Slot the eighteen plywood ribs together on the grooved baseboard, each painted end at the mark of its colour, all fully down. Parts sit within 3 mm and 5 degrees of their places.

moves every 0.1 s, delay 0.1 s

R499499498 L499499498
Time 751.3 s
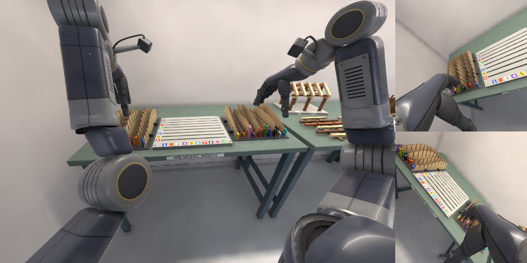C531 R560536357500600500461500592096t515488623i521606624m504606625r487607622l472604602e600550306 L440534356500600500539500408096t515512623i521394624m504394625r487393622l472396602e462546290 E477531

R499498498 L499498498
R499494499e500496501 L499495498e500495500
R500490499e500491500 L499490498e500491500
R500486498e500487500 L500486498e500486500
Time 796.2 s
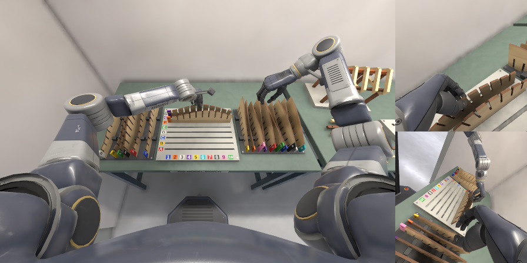C557 R576604363500600500400500500016t515532624i524562625m506563625r491540566l478539559e606574294 L502630382519598502488504401001t515461625i520444626m504445625r488448621l472449609e420570316 E500557

L499497498499500503500e506493504
L501498499e505494503
L503500499
L501502498500500499500
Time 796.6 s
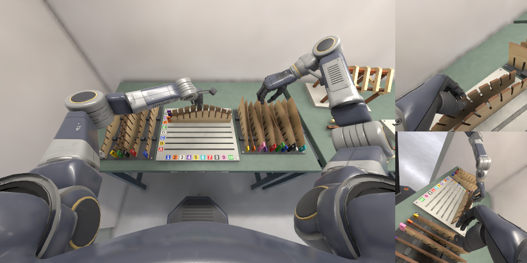C558 R576604363500600500400500500016t515532624i524562625m506563625r491540566l478539559e606574293 L502630382516599501488503401001t514461625i520444626m504445625r488447621l472449609e421568316 E500557

L499505497500500497500
L497509498500500497500r500501499
L496511499500501497500
L497509498
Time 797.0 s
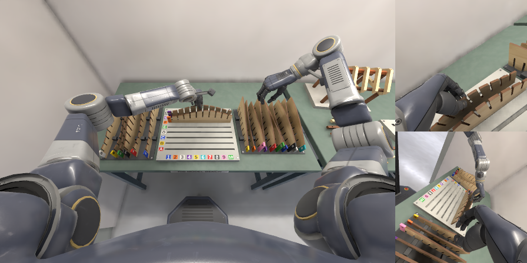C557 R576604363500600500400500500016t515532624i524562625m506563625r491540566l478539559e606574294 L502631382520598502488504401001t514461625i520445626m504445625r488447620l472449609e421570316 E500557

L497508498499500499500
L497507498
L497506498t501479491r500500501
hold
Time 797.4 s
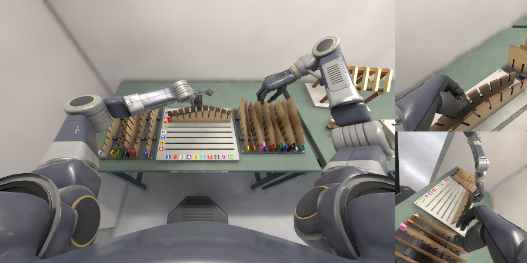C557 R576604363500600500400500500016t515532624i524562625m506563625r491540566l478539559e606574294 L502632382522598501488504401000t515460625i520444626m504445625r488447621l472449609e419571315 E500557

hold
L497505498r500503499
hold
hold
L499499499500500500500
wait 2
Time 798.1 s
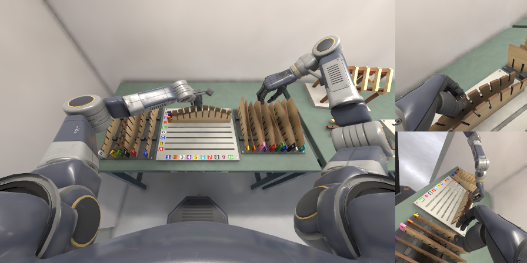C557 R576604363500600500400500500016t515532624i524562625m506563625r491540566l478539559e606574294 L502631382522598501488504401001t515460625i520444626m504445625r488447621l472449609e419571315 E500557

hold
hold
L499499499
L499499499
hold
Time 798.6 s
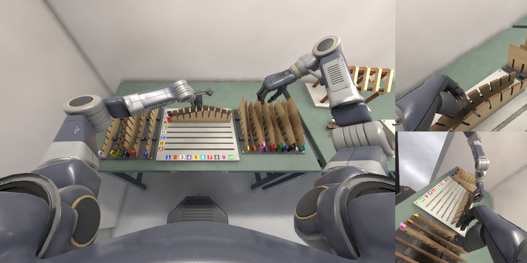C557 R576604363500600500400500500016t515532624i524562625m506563625r491540566l478539559e606574293 L502631382522598501488504401001t515460625i520444626m504445625r488447621l472449609e419571315 E500557

hold
Lt500484494i500512495r500502499
Lt500495499i500504499m500501500r500501500
Lt500501500i500499500m500499500r500499500l500499500
Lt500502500i499498500m500498500r500497500l500497500
Lt500503500i499497500m500496500r500496500l500496500
Lt500504500i500496500m500495500r500495500l500495500
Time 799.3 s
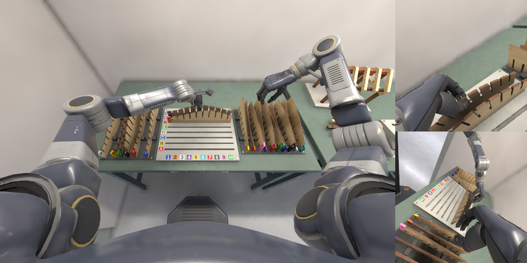C557 R576604363500600500400500500016t515532624i524562625m506563625r491540566l478539559e606574293 L502631382522598501488504401005t515463625i520442626m504444625r488445621l472448609e419571315 E500557

Lt500505499i500495499r500495500l500491500
Lt500503499i501498499r500496500
Ll500494500
Ll500497500
